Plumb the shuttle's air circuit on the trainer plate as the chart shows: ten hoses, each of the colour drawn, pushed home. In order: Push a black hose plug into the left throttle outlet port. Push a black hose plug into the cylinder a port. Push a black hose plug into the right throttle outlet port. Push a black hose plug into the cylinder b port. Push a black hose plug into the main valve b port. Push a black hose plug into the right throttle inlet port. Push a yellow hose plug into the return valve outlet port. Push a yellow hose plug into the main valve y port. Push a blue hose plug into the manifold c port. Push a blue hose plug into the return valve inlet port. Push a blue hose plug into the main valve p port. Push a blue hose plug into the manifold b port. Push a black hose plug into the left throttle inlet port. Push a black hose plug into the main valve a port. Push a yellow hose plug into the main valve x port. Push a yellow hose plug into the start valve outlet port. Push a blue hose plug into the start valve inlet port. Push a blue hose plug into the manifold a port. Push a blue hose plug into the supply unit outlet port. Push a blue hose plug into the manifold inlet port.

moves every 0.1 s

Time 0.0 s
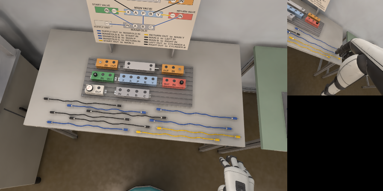C571 R578739235500600500533500594136t521485675i530648677m506649678r482650673l460647646e493669136

hold
Ri499500500m500498500
Ri497500500m500473498r500485502l500497502
Ri494500500m501437479r501441491l502469509
Ri493500499m502423446r502416458l509424494
Rm503445439r503430425l510414454
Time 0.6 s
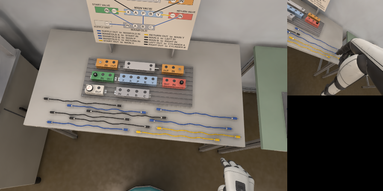C571 R578739235500600500533500594103t521484675i523646677m507573639r484572646l466587650e493669136

Rm502478457r502469435l506446436
R500500500r501494470l501486452
Rm500499491r501500496l500501479
Rm500500494r501500497l501500495
Rr501500497l501500497 B502502501
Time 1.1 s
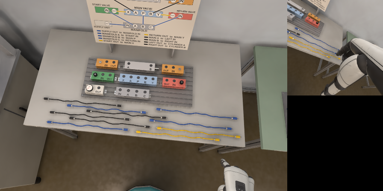C571 R578739235500600500533500594097t521484675i522643678m509562607r486556599l469554588e493669136

Rr500500497l501500498 B507509504
Rr500500498 B513518509
Rl500501498 B520526513
B526534516
B531540519
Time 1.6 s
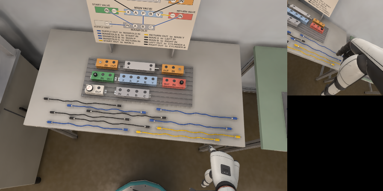C571 R564739252500600500529500596097t521484675i522643678m509562606r486557594l470555585e485669147

B535546522
B537549524
B539551525
B540553526
B540553526
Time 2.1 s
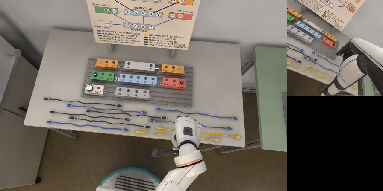C571 R532739287500600500519500598097t521484675i522643678m509562606r486557594l470555585e464669174

B538550524
B535546523
B531541521
B527536518
B522528513
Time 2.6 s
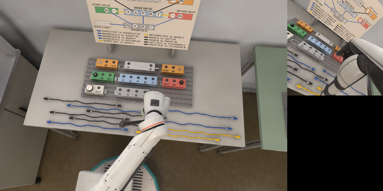C571 R503739312501600500512500599097t521484675i522643678m509562606r486557594l470555585e443669196

B516520510
B509512506
hold
hold
hold
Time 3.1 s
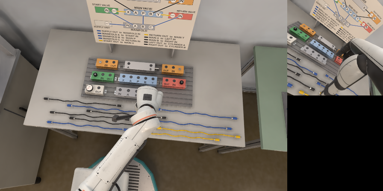C571 R498739316501600500510500599097t521484675i522643678m509562606r486557594l470555585e438669201

hold
hold
R490505498499503502500t500504501i500497500
R479510496498506505500t500510501i500492500
R468515493496508508500t500514501i500492499
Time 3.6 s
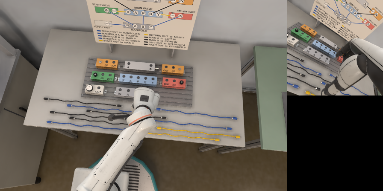C571 R492742315495600498516503599085t521492677i522635679m509562606r486557594l470555585e437670199

R460519492495509509500t500513500i500494498
R453523492495510509500t500512500i500492499
R449524492495510508500t500513500i500488500
R446525493496508507500t500513500i500486500
R445525495497506506500t500512500i500487499
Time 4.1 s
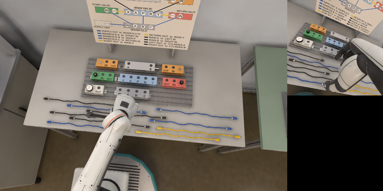C571 R464755311480598492532515594056t522513677i522619678m509562606r486557594l470555585e437672189

R445525496498505505500t500510499i499487491
R446525497500503504500t500509494i500488484
R445526498501501503500t500510487i502488481
R446525500502499503500t500508485i502490488
R446525503503498504500t500503492i502490495
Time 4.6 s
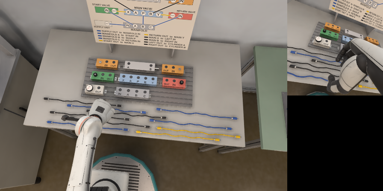C571 R433769311475597493534516593030t522528662i524598657m509562606r486557594l470555585e447673184

R446526504503498504500t502505490
R446526506504497505500t502510493i501495500
R445526508505496506500t502511494i500496500
R447525509505496507500t501509499
R447525511505495508500t501506500
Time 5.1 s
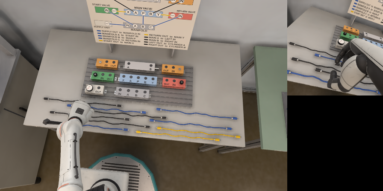C571 R403783316469595497526512596015t524541655i524591657m509562606r486557594l470555585e451669198

R449525514505495509500t500497499i501497499m500500499r500501499
R451524515505495510500t500501498i502492497m500500496r500501497l501501497
R456522515506493512500t500501500i500499500m500500501r499500500l501500500
R463519514507493512500t500505499i500498499m500500501r500500499l500500499
R473514512505495510500t500502501i499504501m500500502r500500501l500499501
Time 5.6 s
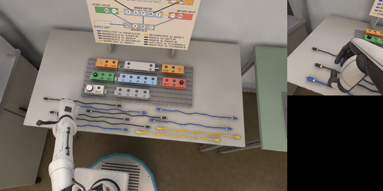C571 R378796323453588500512506599010t524543654i525588656m509562605r486557593l470556584e442668220

R481509508502497508500r500500501l500500501
R492504504
hold
hold
R502498501
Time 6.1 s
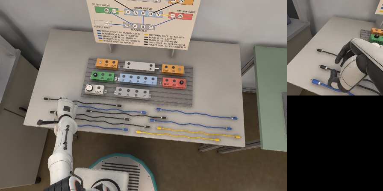C571 R374797325449586500510506599011t524543655i525590656m509562605r486557594l470556585e440669226

hold
hold
R502498501
hold
R502498501
hold
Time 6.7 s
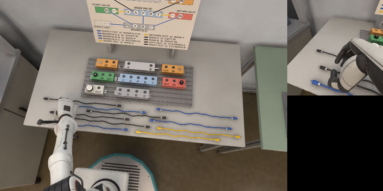C571 R374797325449586500510506599011t524543655i525590656m509562605r486557594l470556585e440669226

hold
hold
R496501500499500501500
R490503501498500501500
R486506502497500500500
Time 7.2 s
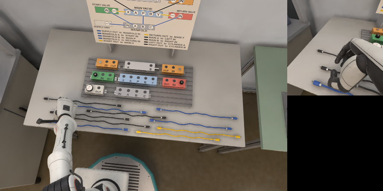C571 R372798326448585499510507599011t524543655i525590656m509562605r486557594l470556585e439670228

R484506503496500500500
R484505503496500501500
R485504502497500501500
R490504501498500500500
R493503501498500500500
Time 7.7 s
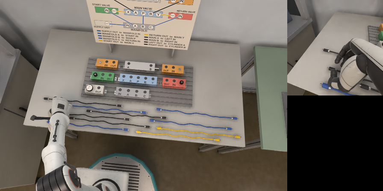C571 R363801327448585495511513599011t524543655i525590656m509562605r486557594l470556585e434672234

R496503500
R499503500
R501505500
R501506500500500501500
R501507499
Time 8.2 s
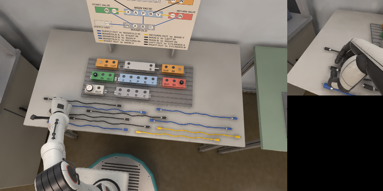C571 R362805327447585493510515598011t524543655i525590656m509562605r486557594l470556585e432673237

R501506499
R501505499501500500500
R501504499
R502502501
R501500503
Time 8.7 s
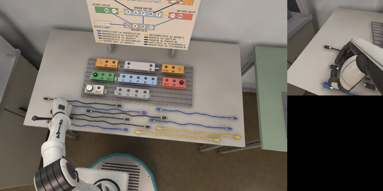C571 R362808327447585493510514599011t524543655i525590656m509562605r486557594l470556585e431674239

R501500504
R501500505i499501501
R502500503501500500500
hold
R501501499501500500500i499502502
